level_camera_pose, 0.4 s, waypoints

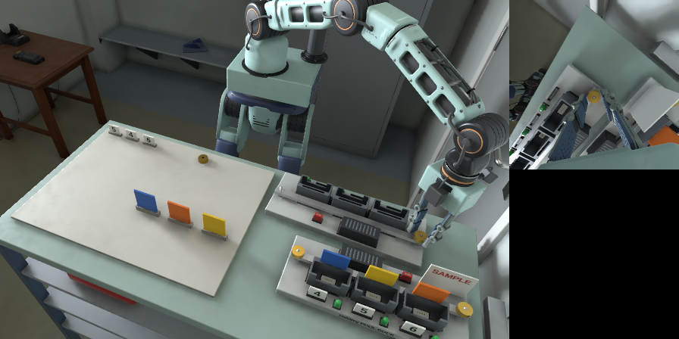R 412 671 504, -1 100 0, 50 0 -87, 34. Base. Camera 1616, 3 70 72, 100 -5 0
R603668376499600500550500413034 B500500500

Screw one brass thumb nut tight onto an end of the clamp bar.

R603668376499600500599501489034
